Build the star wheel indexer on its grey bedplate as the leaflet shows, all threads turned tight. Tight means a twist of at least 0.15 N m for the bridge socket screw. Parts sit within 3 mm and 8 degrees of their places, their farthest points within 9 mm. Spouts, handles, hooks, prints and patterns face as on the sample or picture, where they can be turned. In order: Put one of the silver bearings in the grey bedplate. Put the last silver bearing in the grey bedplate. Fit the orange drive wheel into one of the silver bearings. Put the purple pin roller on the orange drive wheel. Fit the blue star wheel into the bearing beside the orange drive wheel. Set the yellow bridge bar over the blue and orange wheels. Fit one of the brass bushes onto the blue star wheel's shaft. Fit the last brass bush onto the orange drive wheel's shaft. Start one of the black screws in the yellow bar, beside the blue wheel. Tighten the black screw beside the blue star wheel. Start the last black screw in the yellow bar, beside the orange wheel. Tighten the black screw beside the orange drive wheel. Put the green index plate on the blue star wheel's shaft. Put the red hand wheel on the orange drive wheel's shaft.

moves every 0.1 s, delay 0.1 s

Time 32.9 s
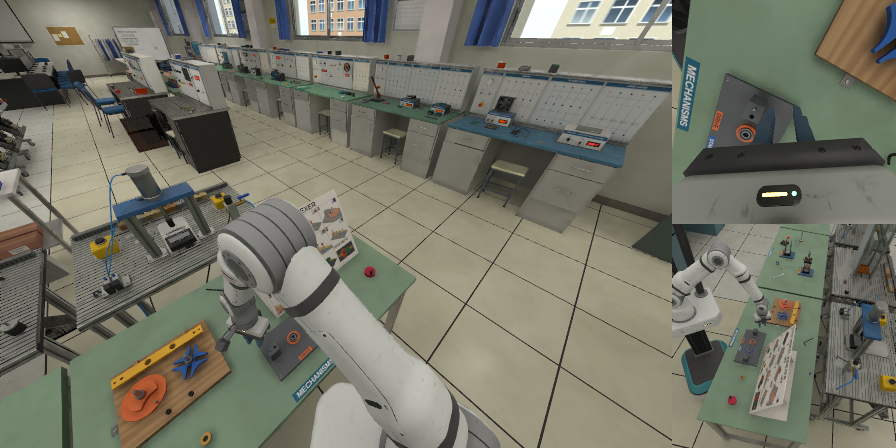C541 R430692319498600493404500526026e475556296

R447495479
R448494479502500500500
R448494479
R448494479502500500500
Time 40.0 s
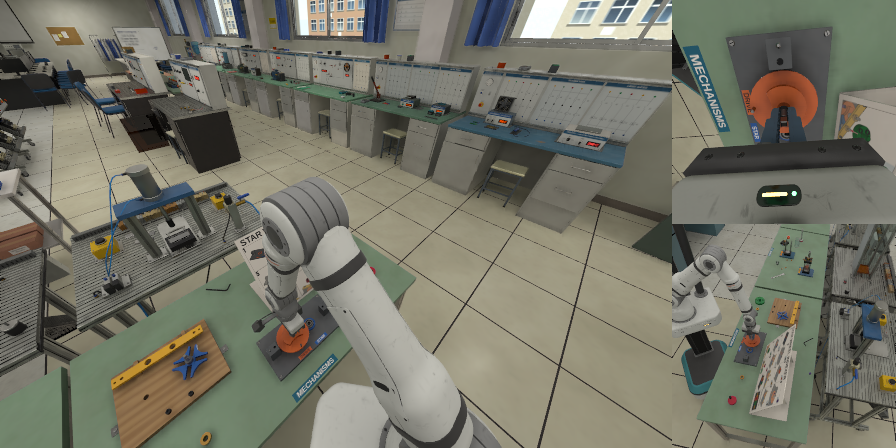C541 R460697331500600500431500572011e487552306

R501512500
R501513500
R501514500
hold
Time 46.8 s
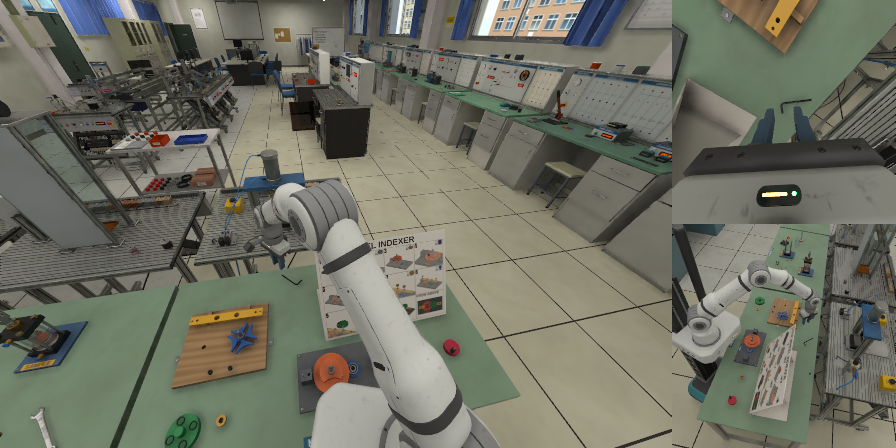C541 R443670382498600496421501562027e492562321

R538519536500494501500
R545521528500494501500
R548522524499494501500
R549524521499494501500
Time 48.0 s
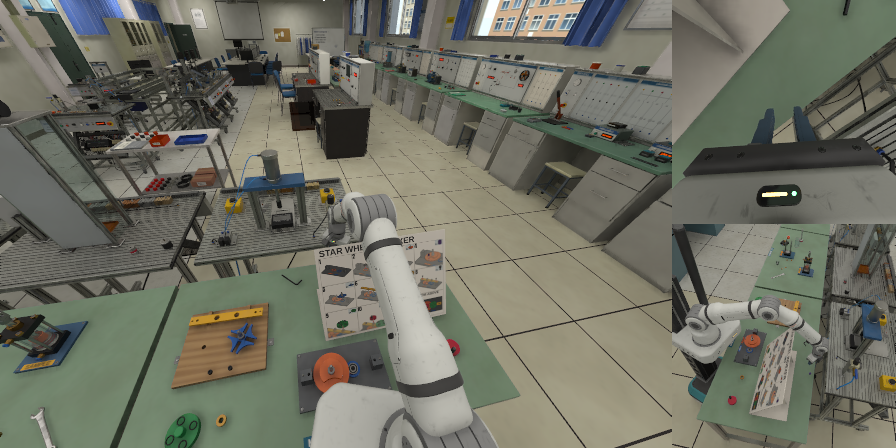C541 R497698412496599491409500542027e519583346

R519519505
R508511501
hold
hold
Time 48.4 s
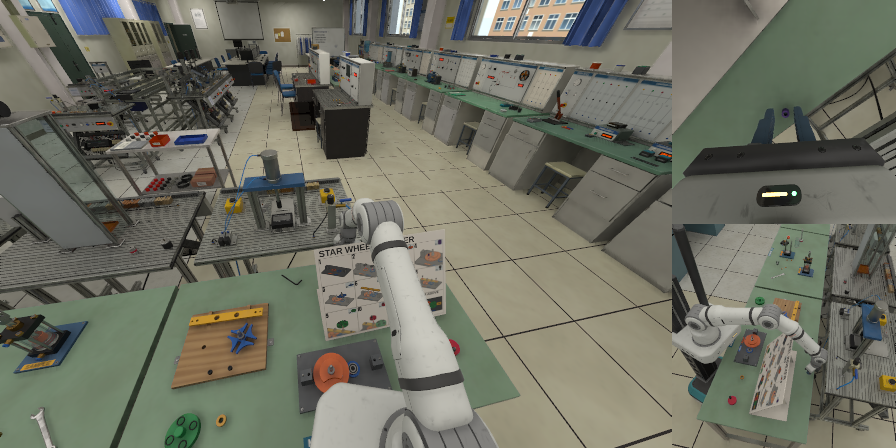C541 R506706415496599490409500542027e523589349

hold
hold
hold
R499499500
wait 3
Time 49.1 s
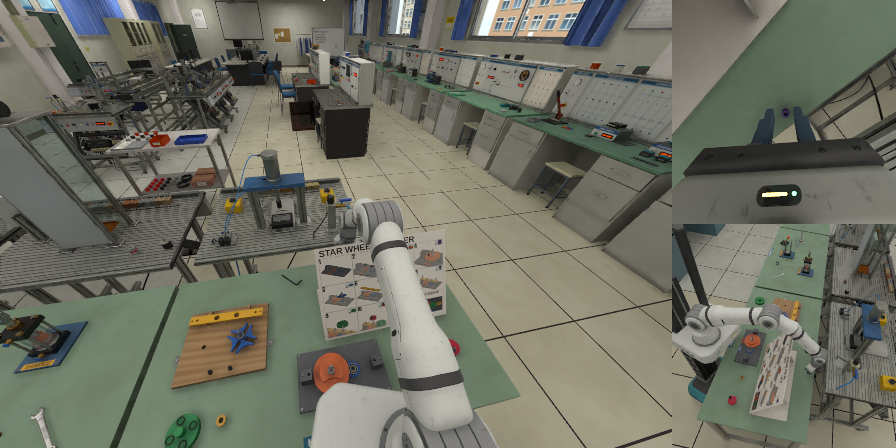C541 R506706415496599491409500542027e523589349

R501503503
R501506505
R501507505
R500506502
R500505500
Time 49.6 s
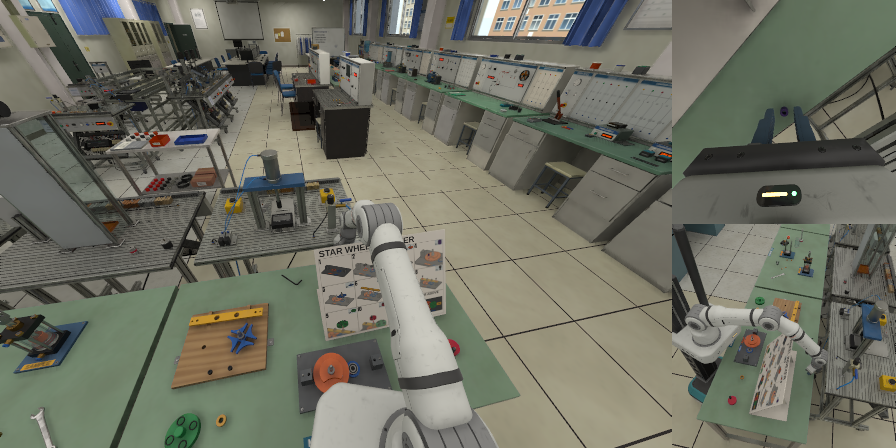C541 R506707416496599490409500542027e523592350

R500504500
R500506500
R500507500
R500506500
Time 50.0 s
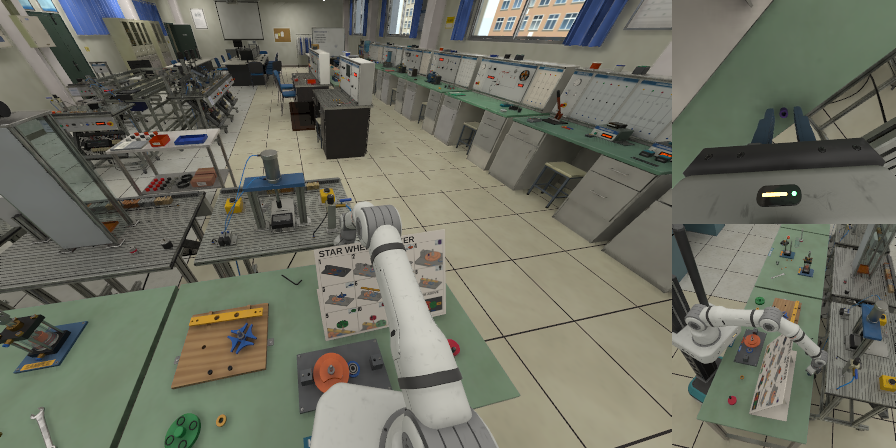C541 R506710417496599491409500542027e523594350

hold
hold
R500499499500500500473
hold
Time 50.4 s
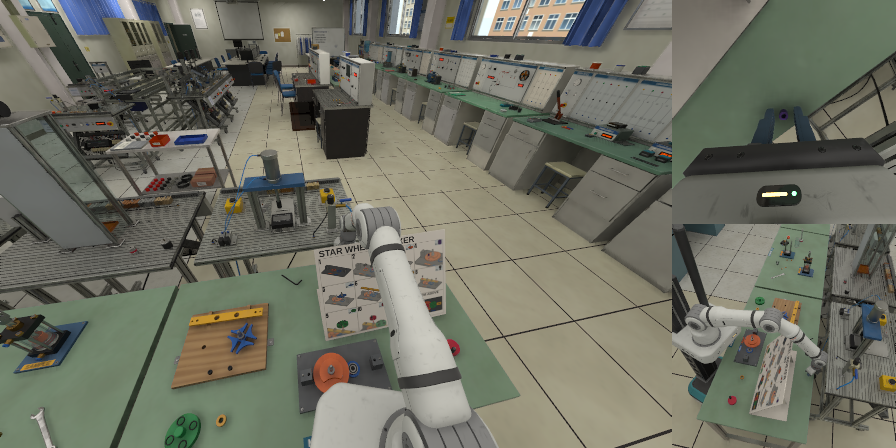C541 R506711417496599491409500542027e523595351

hold
hold
hold
hold
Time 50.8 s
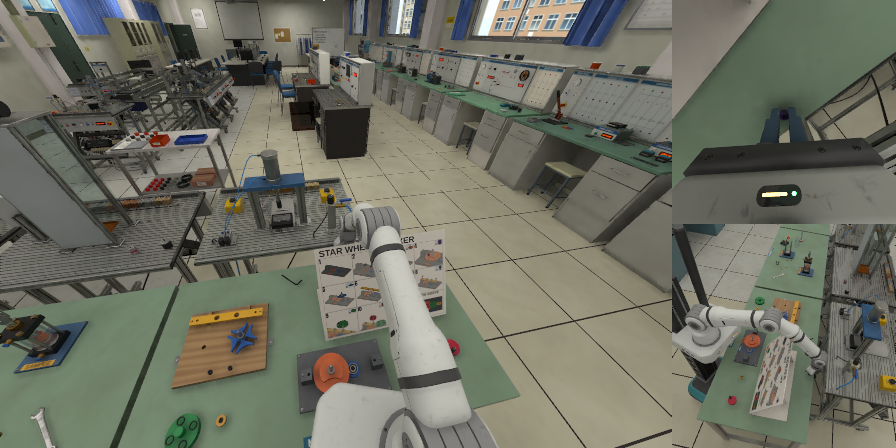C541 R506711416496599491409500542011e523595350

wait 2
R500490500
R498478500
R489465498
R478459495
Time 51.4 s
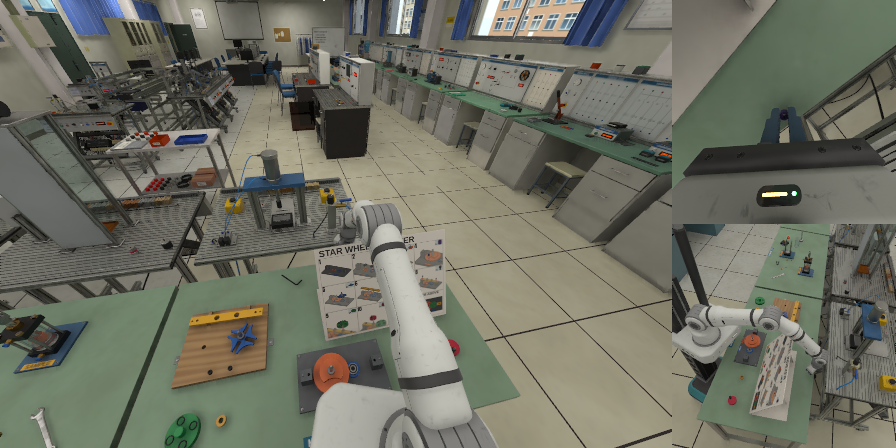C541 R506706416496599491409500542011e523592350

R467457493
R461459492
R458462492
R457463491
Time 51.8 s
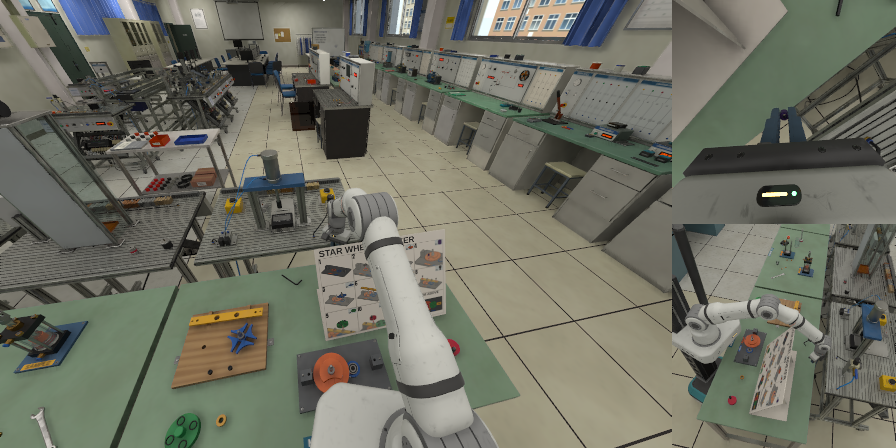C541 R493689414496600491409500542011e517581344

R456464489
R456465487
R456469482
R457472477
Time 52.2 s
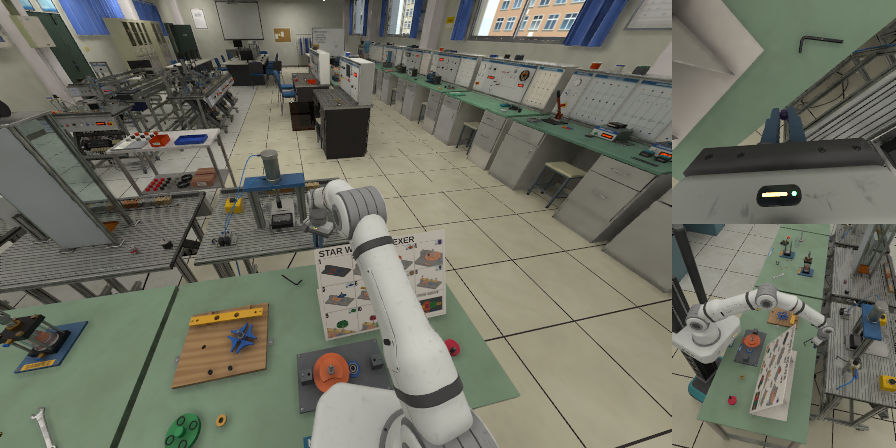C541 R475674409496600491409500542011e509574338

R458475471
R460478466500499501500
R463483461500496501500
R467487459500491500500
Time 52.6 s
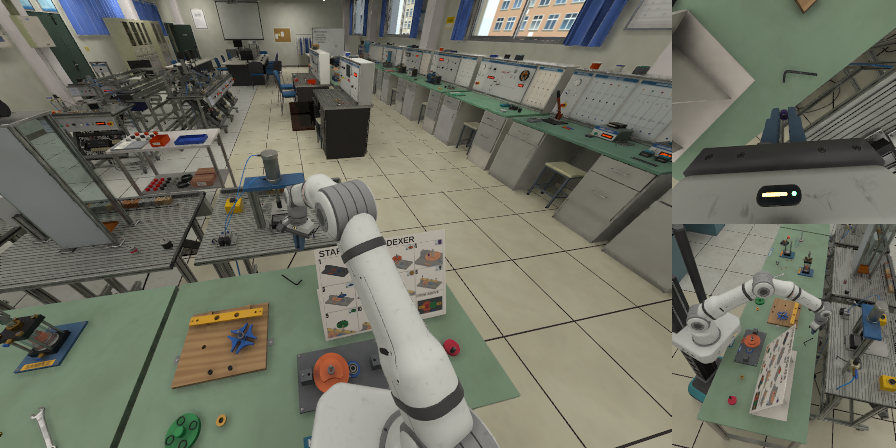C541 R458665396496600491409500541011e502566330

R474490460500486500500
R482491463500483500500
R491492465500481500500
R495493465500480500500
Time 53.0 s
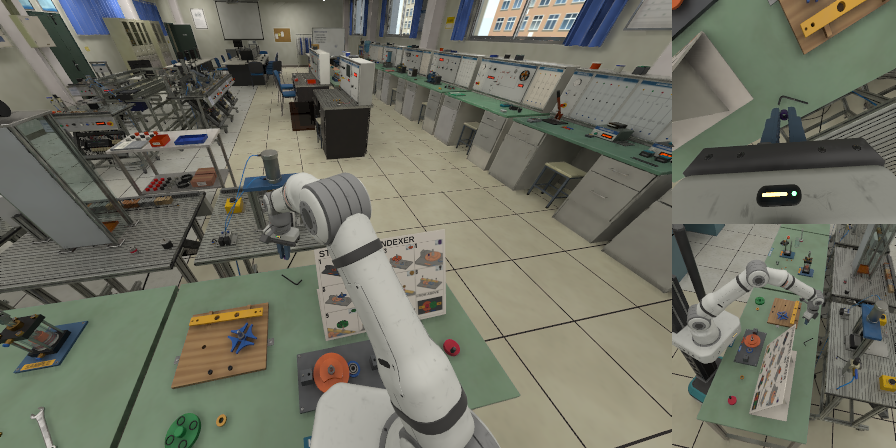C541 R449661380498600491402500522011e497557320

R498493465500480500500
R501493465500481499500
R504492466500481500500
R506493466499481500500
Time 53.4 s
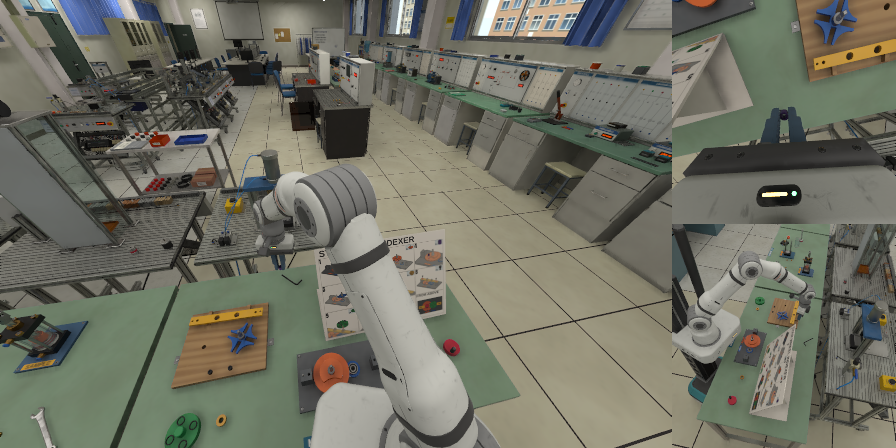C541 R449658366501600491400500494011e497550312

R508493466499480500500
R511493465499481499500
R514493461499483499500
R515492459499486499500
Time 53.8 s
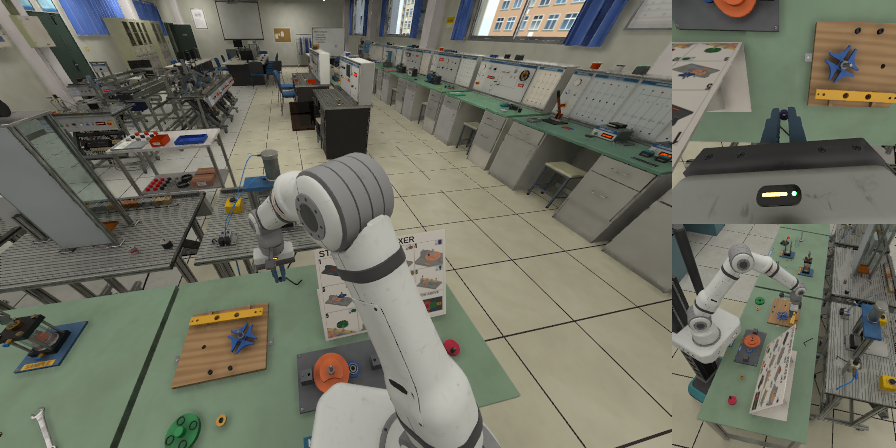C541 R452655352503600491405500468011e500542303

R513493465500491500500
R509495475500496500500
R505498487
hold
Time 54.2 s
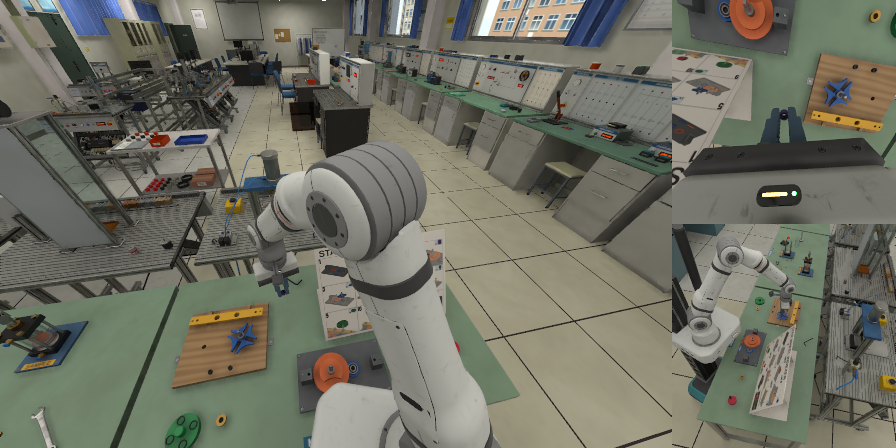C541 R457653340504600491410500457011e504535294

hold
hold
B497500498
B489500489
B478501477
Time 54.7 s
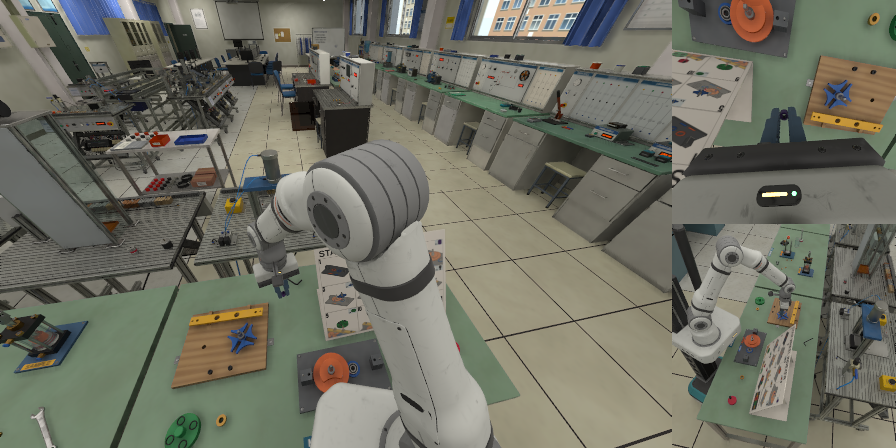C541 R457653339505599491410500457011e504535293

R500499498 B466501461
R501499499 B457501450
B450501440
R501500500 B448502434
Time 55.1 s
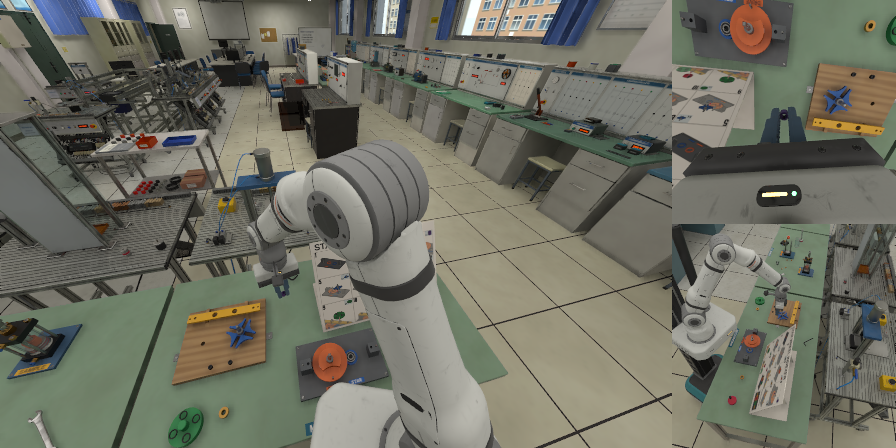C541 R458653339505599491410500457011e504535293

B450502432
B456501435
B464502442
B475502454
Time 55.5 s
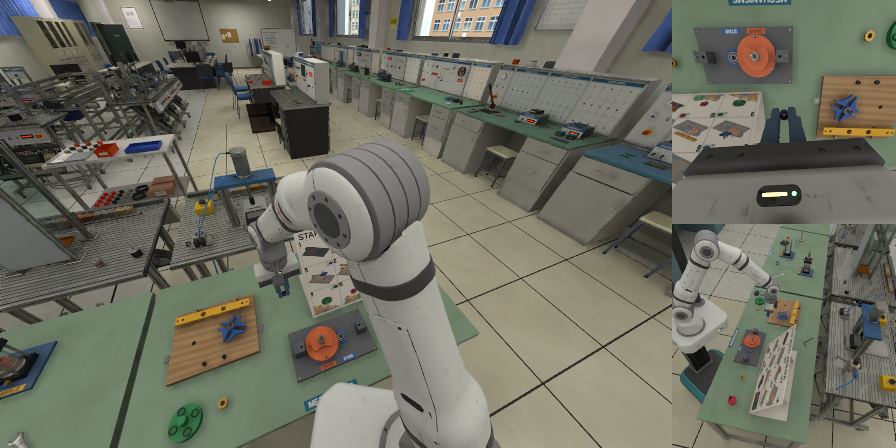C541 R458653339505600491410500457011e504535293

R499500500 B488502469
hold
R499501501
R498500499
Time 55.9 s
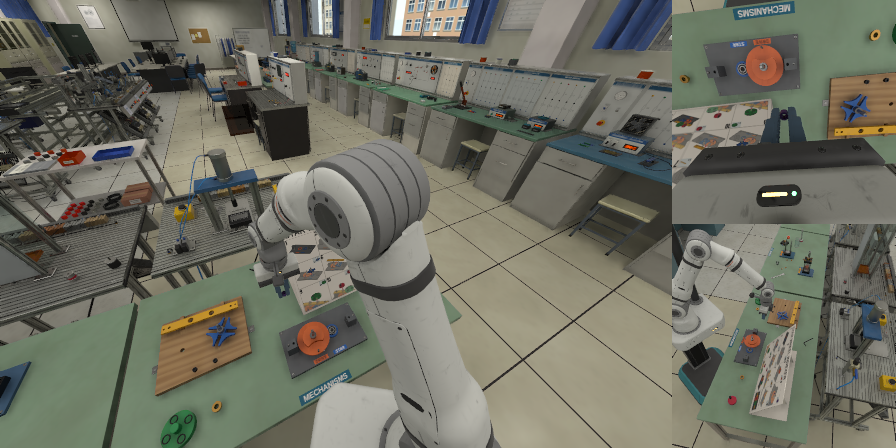C541 R458653339504599491410500457011e504535293

hold
hold
hold
B500500500
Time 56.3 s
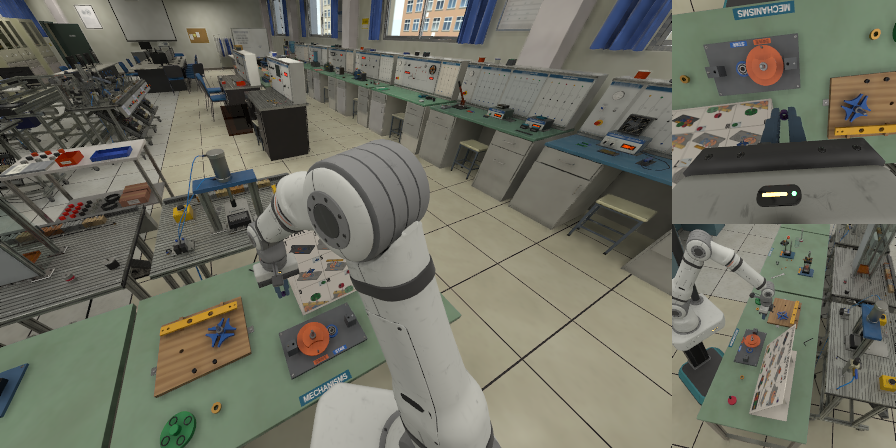C541 R457653339505599491410500457011e504535293

R500502500
R500509500e500509500
R500517500e500518499
R500524500e500524500
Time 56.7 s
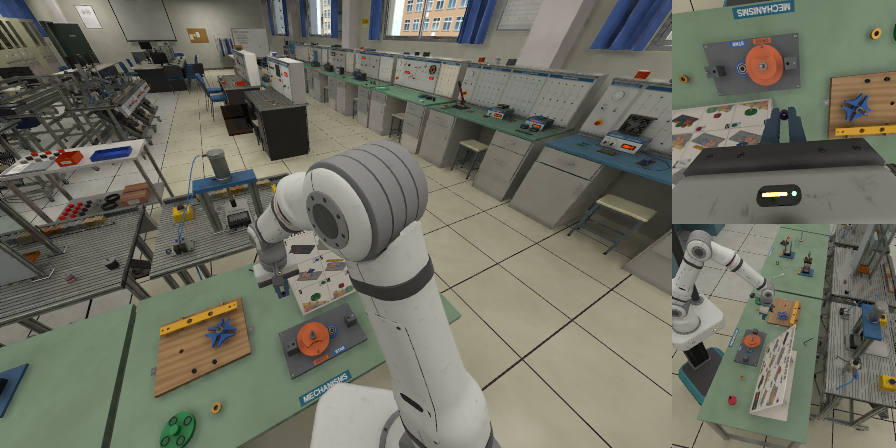C541 R457653339504600491410500457011e504535293

R500527500e498524502
R500526500e498523502
R500523500e500522500
R500522500e500522499
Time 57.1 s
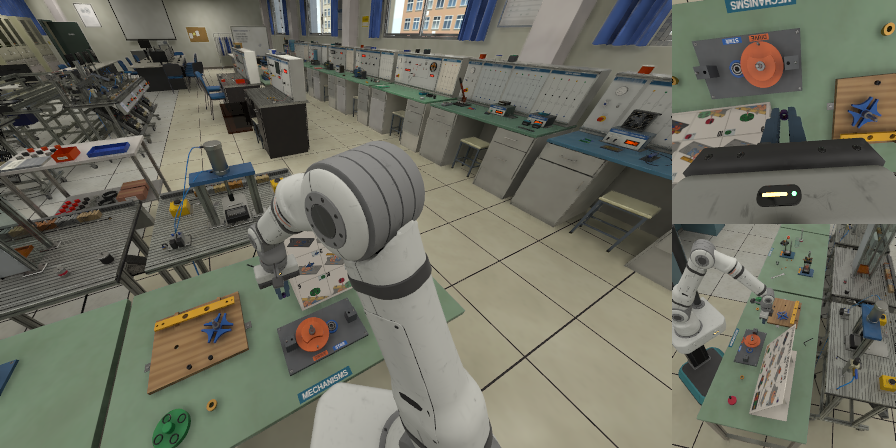C541 R458655339505599491410500457011e504535294

R500521499e500522499
R500522500e500522500
R500521500e500522499
R500522500e500522500
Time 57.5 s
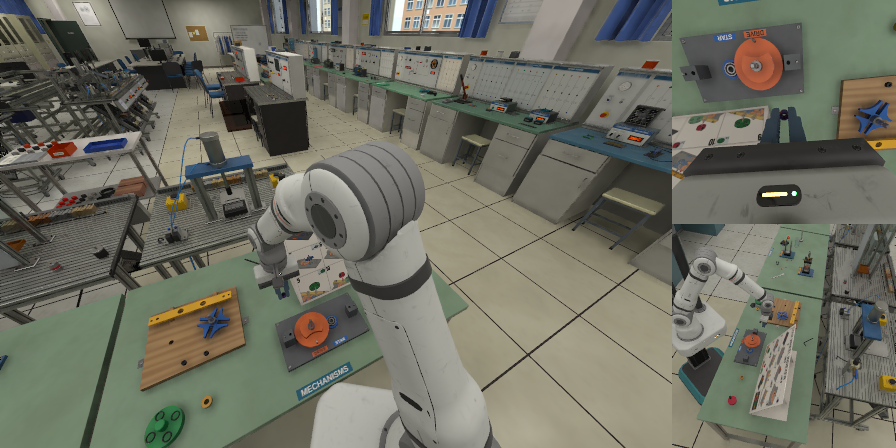C541 R457655339505599491410500457011e504535293

R500520500e501521499
R500516500e502520498
R500509500e503514497
hold
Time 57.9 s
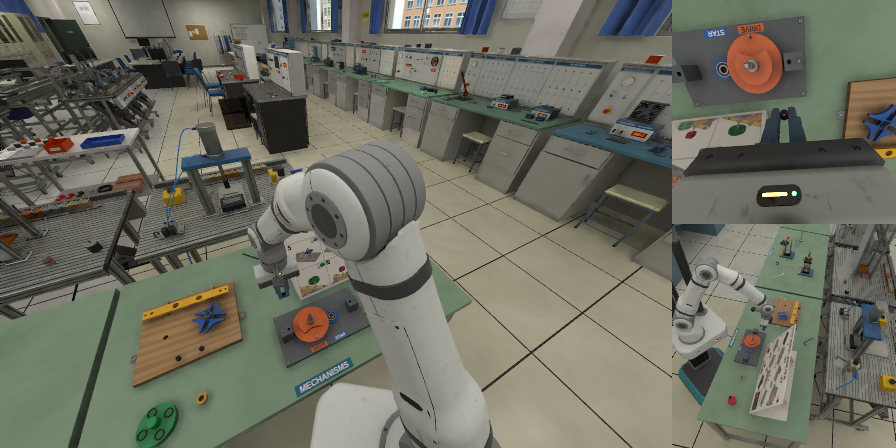C541 R458654339505599491410500457011e504535293

hold
hold
hold
R501500499
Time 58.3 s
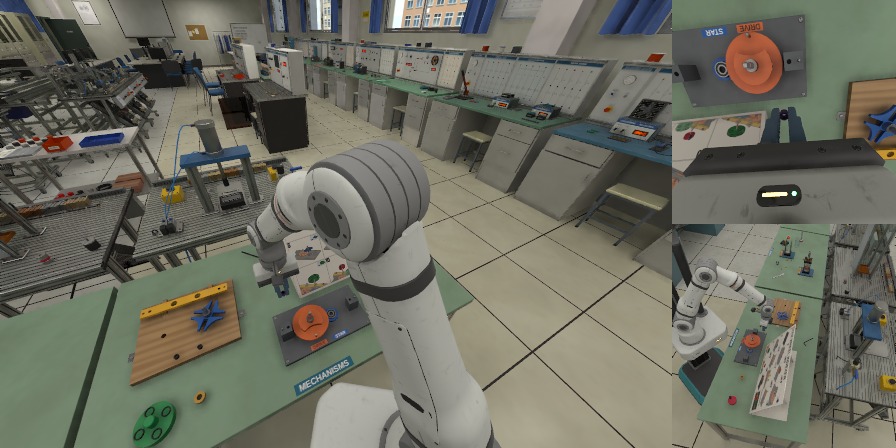C541 R457652339505599491410500457011e505535293

R506498495
R512496489
R522500481
R530506473
